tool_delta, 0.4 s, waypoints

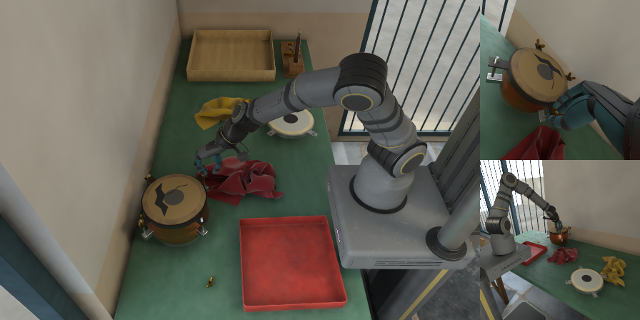R -89 765 681, 0 100 -1, -100 0 2, 14, tips 13 26 104, 18 53 105, 4 53 105. Base. Camera 945, 0 73 69, 100 0 0

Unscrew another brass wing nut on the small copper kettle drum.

R500500501500499582501t500500500i500501500m500500500 B500500500
